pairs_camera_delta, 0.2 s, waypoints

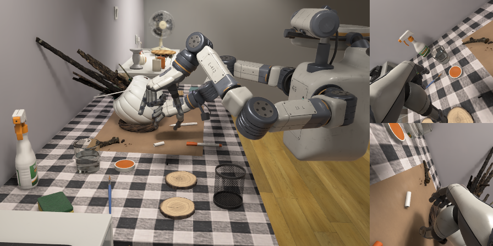R -71 12 1268, -30 65 70, -95 -12 -30, 59, tips 15 10 124, 21 84 125, 4 83 125, -12 84 122, -28 86 110. L -71 -33 970, -3 94 34, 100 1 7, 72, tips 15 12 123, 15 -105 124, 7 -44 74, -10 -40 68, -21 -39 60. Camera 507, 3 -94 -33

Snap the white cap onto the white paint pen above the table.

R: grip=+3 thumb thumb_x=+0 thumb_y=-13 thumb_z=+1 index index_x=-3 index_y=+14 index_z=+1 middle middle_x=+1 middle_y=-30 middle_z=-19 ring ring_x=+1 ring_y=-27 ring_z=-12 little little_x=+3 little_y=-18 little_z=-1 | L: position x=+0 y=+0 z=+0 grip=+1 thumb thumb_x=+0 thumb_y=+0 thumb_z=+0 index index_x=+0 index_y=+0 index_z=+0 middle middle_x=+0 middle_y=+0 middle_z=+0 ring ring_x=+0 ring_y=+0 ring_z=-2 little little_x=+1 little_y=+0 little_z=-1
